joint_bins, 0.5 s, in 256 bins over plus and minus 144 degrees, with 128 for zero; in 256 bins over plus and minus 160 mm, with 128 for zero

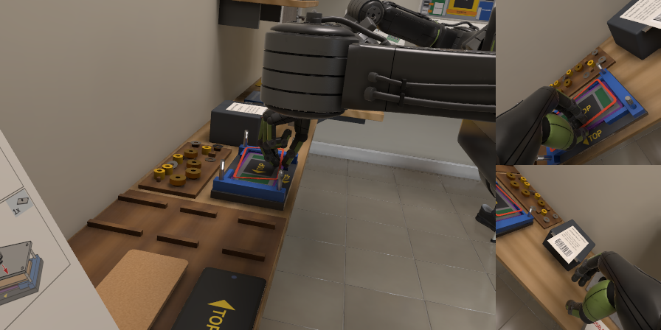R joints 132 97 -120 127 82 -67 18, 383 -365 112, -1 0 -100, 97 25 -1, 30, tips 15 24 125, 24 69 126, 6 69 126, -10 40 66, -21 39 59. L joints 88 9 -93 115 50 -98 104, 401 -56 51, 2 1 -100, -100 1 -2, 2, tips 15 -37 125, 24 -55 126, 7 -53 126, -10 -40 65, -21 -39 58. Torso joints 330. Base. Camera 330 717 327, 15 -92 -35, -98 -20 10

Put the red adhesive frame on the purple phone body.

128 128 128 128 128 128 128 80 128 128 128 128 128 128 128 128 128 128 128 128 128 128 128 127 129 127 128 126 131 125 0 128 128 128 128 128 128 128 128 128 128 128 128 128 128 128 128 128 128 128
